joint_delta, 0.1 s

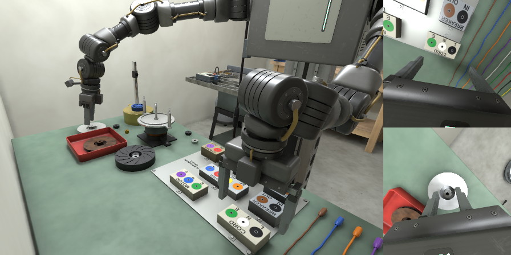R joints 82 46 -122 49 -50 11 -35, 591 -593 902, 13 -11 -98, -67 -74 0, 40. L joints 43 -9 0 67 -20 -110 24, 640 153 960, 0 0 -100, 0 100 0, 110. Torso joints 863. Base. Camera 956 278 1253, -69 -60 -40, -67 74 3

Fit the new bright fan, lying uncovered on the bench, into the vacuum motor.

R488498504501509494505500 B500500500
